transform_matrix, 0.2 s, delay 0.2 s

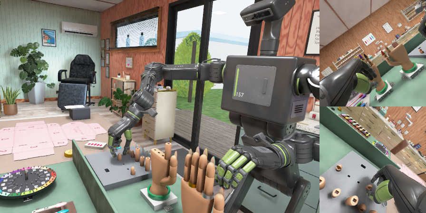R 544 -225 870, 1 1 -100, 100 -4 1, 14, tips 15 27 125, 15 67 125, 7 44 75, -10 40 66, -21 39 59. L 452 176 940, 63 -19 -75, -72 21 -66, 8, tips 15 -36 124, 21 -58 125, 4 -58 125, -12 -58 122, -28 -60 109. Camera 858 461 1218, -57 -80 -21, -82 57 6
right matrix: 0.037 0.999 0.006 0.544 0.999 -0.037 0.006 -0.225 0.006 0.006 -1.000 0.870; gripper: 0.014; thumb: 0.015 0.027 0.125; index: 0.015 0.067 0.125; middle: 0.007 0.044 0.075; ring: -0.010 0.040 0.066; little: -0.021 0.039 0.059
left matrix: -0.284 -0.720 0.633 0.452 -0.959 0.211 -0.190 0.176 0.003 -0.661 -0.750 0.940; gripper: 0.008; thumb: 0.015 -0.036 0.124; index: 0.021 -0.058 0.125; middle: 0.004 -0.058 0.125; ring: -0.012 -0.058 0.122; little: -0.028 -0.060 0.109

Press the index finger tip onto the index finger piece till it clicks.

right matrix: 0.037 0.999 0.007 0.545 0.999 -0.037 0.005 -0.225 0.005 0.007 -1.000 0.866; middle: 0.006 0.043 0.074
left matrix: -0.284 -0.720 0.634 0.451 -0.959 0.211 -0.190 0.176 0.003 -0.661 -0.750 0.940; thumb: 0.015 -0.035 0.124; index: 0.021 -0.059 0.125; middle: 0.004 -0.058 0.126
